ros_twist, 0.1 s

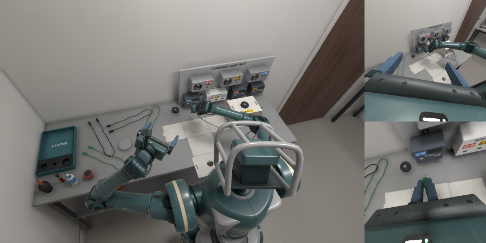R 658 -81 141, 64 0 -77, 1 -100 1, 11. L 304 210 474, 74 -59 -32, -66 -74 -17, 110. Base. Camera -157 297 1139, 58 -21 -79, -30 -95 3

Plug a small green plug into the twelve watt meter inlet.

right_twist: {linear: {x: 0.000, y: 0.000, z: 0.000}, angular: {x: 0.00, y: 0.00, z: 0.00}}
right_gripper: {position: 0.000}
left_twist: {linear: {x: 0.000, y: 0.000, z: 0.000}, angular: {x: 0.00, y: 0.00, z: 0.00}}
left_gripper: {position: 0.110}
cmd_vel: {linear: {x: 0.064, y: 0.078}, angular: {z: -0.04}}
